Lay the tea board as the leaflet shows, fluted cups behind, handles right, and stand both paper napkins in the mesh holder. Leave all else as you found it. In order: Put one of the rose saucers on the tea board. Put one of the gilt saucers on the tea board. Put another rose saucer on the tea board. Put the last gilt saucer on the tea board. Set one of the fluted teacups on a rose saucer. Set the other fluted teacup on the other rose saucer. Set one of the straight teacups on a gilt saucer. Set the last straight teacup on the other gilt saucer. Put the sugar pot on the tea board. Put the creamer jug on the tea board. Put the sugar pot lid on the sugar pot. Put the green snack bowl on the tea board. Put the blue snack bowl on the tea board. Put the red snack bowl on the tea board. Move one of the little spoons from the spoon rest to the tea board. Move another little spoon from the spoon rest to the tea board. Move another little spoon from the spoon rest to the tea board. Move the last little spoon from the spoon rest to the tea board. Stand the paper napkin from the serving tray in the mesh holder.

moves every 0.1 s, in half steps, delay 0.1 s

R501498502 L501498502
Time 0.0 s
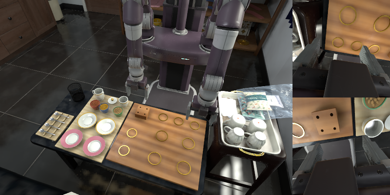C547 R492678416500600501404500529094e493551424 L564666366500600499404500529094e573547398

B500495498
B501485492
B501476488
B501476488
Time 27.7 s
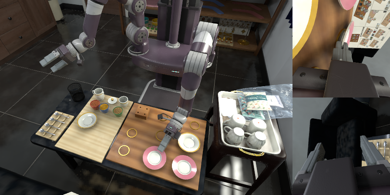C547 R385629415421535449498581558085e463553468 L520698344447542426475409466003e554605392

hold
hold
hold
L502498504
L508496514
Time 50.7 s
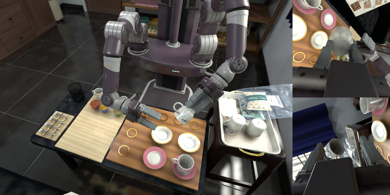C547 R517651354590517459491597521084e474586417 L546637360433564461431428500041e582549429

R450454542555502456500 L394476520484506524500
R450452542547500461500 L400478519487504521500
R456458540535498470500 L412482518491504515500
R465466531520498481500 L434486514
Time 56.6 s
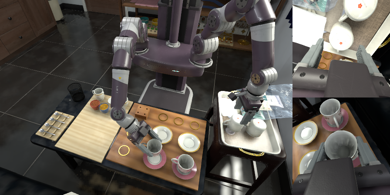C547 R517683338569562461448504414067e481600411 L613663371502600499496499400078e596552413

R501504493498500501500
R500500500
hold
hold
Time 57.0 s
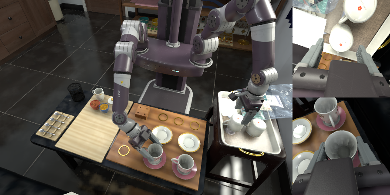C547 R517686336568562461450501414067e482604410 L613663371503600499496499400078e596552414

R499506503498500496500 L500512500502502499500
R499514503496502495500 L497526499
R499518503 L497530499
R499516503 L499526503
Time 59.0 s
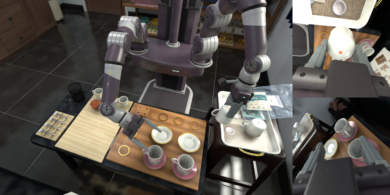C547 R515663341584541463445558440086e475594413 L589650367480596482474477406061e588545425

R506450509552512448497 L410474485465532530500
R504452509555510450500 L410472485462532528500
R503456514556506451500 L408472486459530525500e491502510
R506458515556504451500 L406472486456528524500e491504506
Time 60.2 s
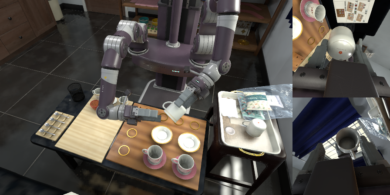C547 R519641355597487479522585548083e472597412 L534635360431549447462413468061e578549428

R506496521 L480492499
hold
hold
hold
hold
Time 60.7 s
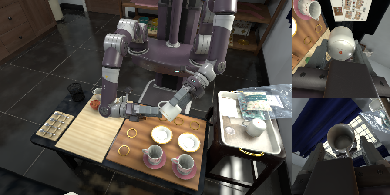C547 R520640357597485480523584550083e472596412 L532634359431549447463413469061e577549428

R514498497498500501500
R527496493
R533496491498500501500
R530496494
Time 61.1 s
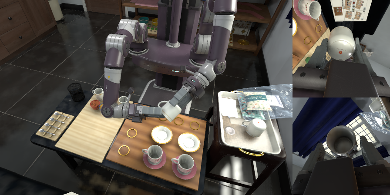C547 R524640356597486481522584549083e474596412 L532634359431549447463413468061e577549428

R526494496
R523494497
R514496498
hold
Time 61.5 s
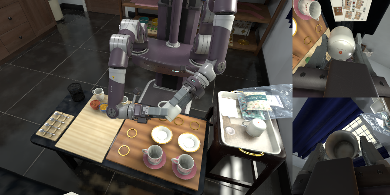C547 R530639355597486481522584549083e478596411 L532634359431549447463413468061e577549428

hold
R499498503500500500471
hold
hold
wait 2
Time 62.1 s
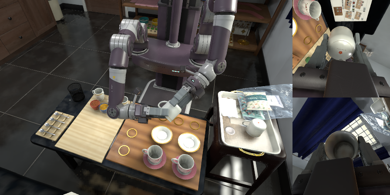C547 R529639355597486481522584549068e478596411 L532634359431549447463413468061e577549428

hold
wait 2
L499498503500500500517
hold
hold
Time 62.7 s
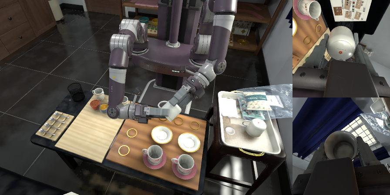C547 R529639355597486481522584549068e478596411 L532634359430549447463413469077e577549428

hold
L511496506
L528488515
R505504502495502504500 L553494519501502493500
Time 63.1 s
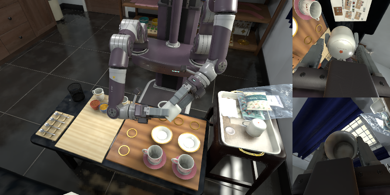C547 R529639355597486481522584549068e478596411 L534634360430549447463413468078e577549429

R514518503485504510500 L581510514504506483500
R525534503472508520500 L601526509508508473500
R533546502459510532500 L607534504511510468500
R536550503449510540500 L612538504513512462500
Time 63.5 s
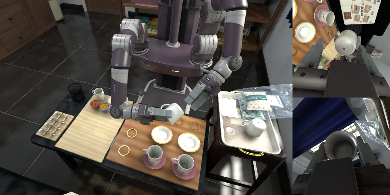C547 R533645355597494478514593535068e480596411 L551637362436560452450420467078e582547431

R533550502444508542500 L614540503513514458500
R531548502443504545500 L614538505514514455500
R527546502443502547500 L615538507516516455500
R525542503446498548500 L615538507518520454500
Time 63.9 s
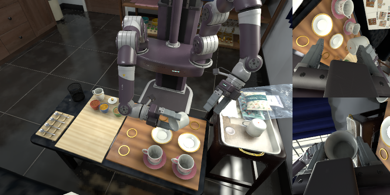C547 R541657355594518471478597489068e487592413 L579646363455583466423445468078e590547426

R525542503446494548500 L614538505521520455500
R525542503447490550500 L617536506521520455500
R523540504449486551500 L617534506521520457500
R523538504450484553500 L617532506521520461500
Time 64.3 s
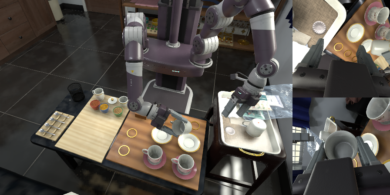C547 R546666355587536467452576457068e491589415 L600653364475595482408471475078e594549421

R523538504452482552500 L617532506521518466500
R526540505454478551500 L611530507518516471500
R528542504456474552500 L601528504514512477500
R532546504461474548500 L581524504508508484500
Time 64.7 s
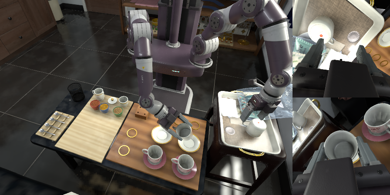C547 R551675355575556463439534428068e499587417 L623660364495600497401494485078e601555413

R536546505470476543500 L559516502
R535542505478482531500 L535508501
R530532505487490516500 L513502501
R519518505 L503498501
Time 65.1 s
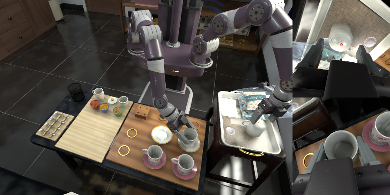C547 R559685356563568462447503415068e508590418 L634663364499600499401499487078e607560409

R508506503498500501500
hold
R498496501500500500500
hold
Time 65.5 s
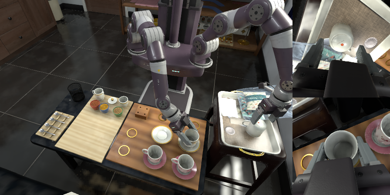C547 R560687356563568462447501415068e510592418 L634663364500600499401500487078e607560409

R499498503
hold
R501498502
R502508504499500498500 L499510503
R502516506497500497500 L497522503
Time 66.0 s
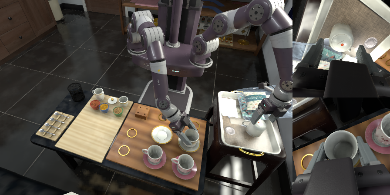C547 R561688356563568462448501415068e510593418 L634664364500600499401500487078e607561409

R502518504 L497526503
R501514502 L499524503
R499508503 L499522503
R499502503500500500514 L501518502500500500474
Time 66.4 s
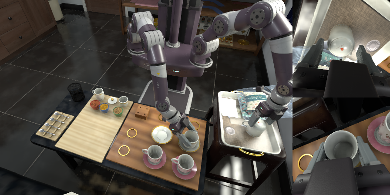C547 R561691357564567461448500415068e511596418 L634670364500600499401500487078e609563407

L500510500
hold
hold
R498494501 L498498501
R491478506 L498480501
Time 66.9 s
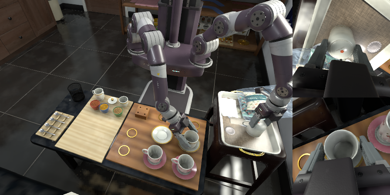C547 R561691357564567461448501415082e511596418 L634671364500600500401500487061e609564406

R485460510 L494454502
R476448514501502497500 L478426505
R466442516505504491505 L455418507
R451440518519514477500 L426428509
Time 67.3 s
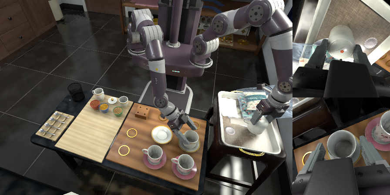C547 R557683359564566461446502416082e507587421 L631661365500600499401500487061e603557412

R441442520531524464500 L405444511500500500500
R438444519537528457497 L394458511
R440448518539528454500 L388468511498500505500
R448456517543526452500 L383474511493502516500
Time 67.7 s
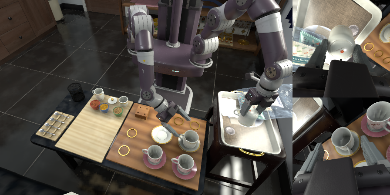C547 R545671363573556462437534430084e496580422 L611650367501600499401501487061e591549420

R456462514547526451500 L382476511490506523500
R458464513549522450500 L379478510485508532500
R458462513551520449500 L376478509483508537500
R456460514552518448500 L376474507480508541500
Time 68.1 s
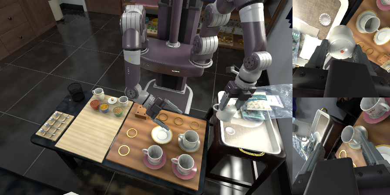C547 R536663365584541464446574460084e486579421 L587646369483598491402482491061e585545428

R456460514553514450500 L378472508476508542500
R452460515556510451500 L376472507474508543500
R452460515554508452500 L376472509474510543500
R450458516557506453500 L376472509472510544500e487502516
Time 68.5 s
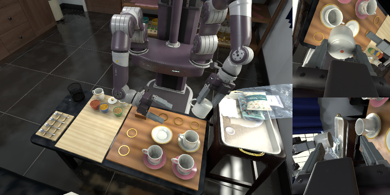C547 R526654368591523467475597499084e477581420 L560641371455587478411455502061e581544435

R448456517557502453500 L380470508472508542500e486504508
R442454517557498455500 L383468509475506538500
R440452518555496456500 L385470510476506536500
R443452519548494463500 L394472511480504530500e480510493
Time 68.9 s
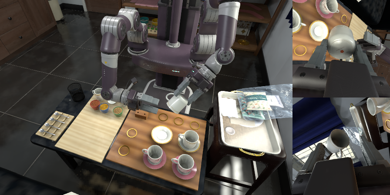C547 R515645372595505471508592539084e467583421 L535635373432565467428433516061e578545437

R447458517538494472500 L407476510484504524500e479508491
R456466514523496482500 L430482509487502516500e483508494
R468476511 L453488506492502512500e487506495
R483486507 L478490505
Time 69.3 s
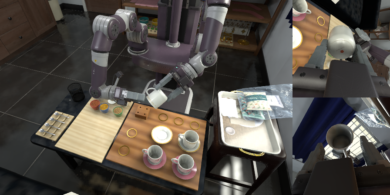C547 R504637375596494473522578559084e462582423 L517631375423551462438425525061e574546436

R494494502 L493496503
hold
hold
R511498495
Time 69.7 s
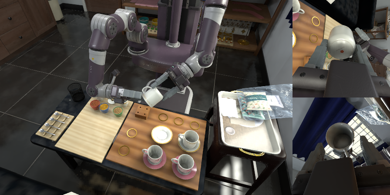C547 R503636375596494473522578559084e461581424 L515631375422549462440424526061e573546436

R521498489
R527498487503498501500
R529498491
R527498493500500500500
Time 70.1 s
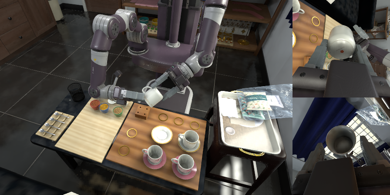C547 R507636373596494474521577560084e463582422 L515631375422549462440424526061e573546436

R524498495
hold
R504496500
hold
